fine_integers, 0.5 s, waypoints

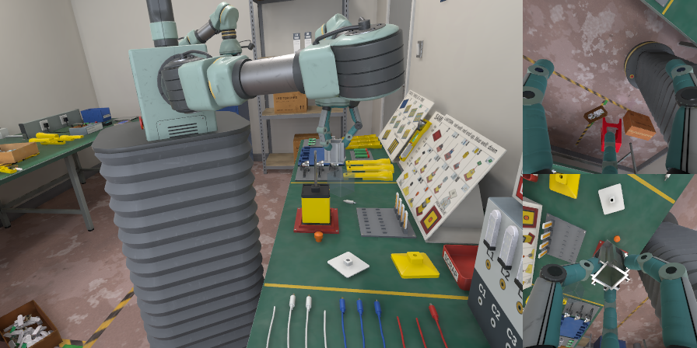R 367 -253 306, -1 0 -100, -82 57 1, 39, tips 0 -21 146, 25 15 145, -28 17 146. L 304 450 433, 0 0 -100, 50 -87 0, 142, tips 0 82 147, 71 -41 147, -71 -41 147. Base. Camera -35 -911 532, 28 89 -37, 94 -33 -8
36746,-25275,30554,14598,-27768,-58,3945,0,-2123,14610,2542,1464,14546,-2804,1665,14649,30440,44995,43255,-30337,-8137,-43,14210,0,8199,14658,7108,-4104,14653,-7108,-4103,14654,0,0,0

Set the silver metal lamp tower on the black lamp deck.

39359,-11750,30178,17080,-26333,-200,2478,0,-1478,14364,1963,1300,14355,-2004,865,14349,30429,45099,43206,-30353,-8145,-38,14210,0,8202,14656,7109,-4104,14653,-7109,-4104,14653,2,-3,3
